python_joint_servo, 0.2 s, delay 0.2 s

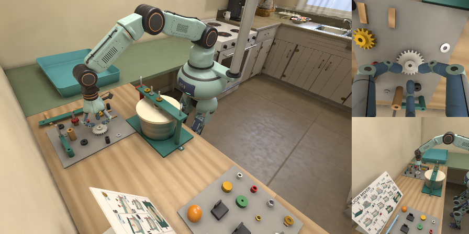R joints 2 62 59 0 54 -70, 647 -24 59, 0 0 -100, 37 93 0, 37, tips 0 -27 133, 23 13 132, -23 13 132. Torso joints 306. Base. Camera 829 668 661, -55 -53 -64, -74 67 7
arm.servo_j([0.035, 1.080, 1.024, 0.004, 0.942, -1.228])
arm.gripper.move(0.037)
arm.move_thumb(0.000, -0.027, 0.133)
arm.move_index(0.023, 0.013, 0.132)
arm.move_middle(-0.023, 0.013, 0.132)
torso.move(0.306)
base.move(0.000, 0.000, 0.000)

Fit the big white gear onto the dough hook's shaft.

arm.servo_j([0.035, 1.144, 0.995, 0.004, 0.905, -1.312])
arm.move_thumb(0.000, -0.027, 0.132)
